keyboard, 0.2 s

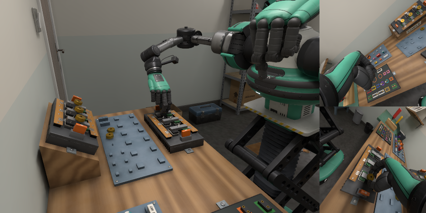R 12 316 758, 0 100 0, 35 0 -94, 19, tips 15 30 124, 24 64 125, 6 63 125, -10 40 61, -21 39 55. L 181 82 355, 0 100 0, 93 0 38, 0, tips 21 -44 81, 17 -48 125, 6 -43 74, -10 -40 66, -22 -38 60. Base. Camera 387, 0 38 93, 100 0 0

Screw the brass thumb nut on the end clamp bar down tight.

R> e21 x15 thumb 0 3 -1 index 0 -2 -1 middle 0 -1 0 ring 0 0 -1 little 0 0 -1
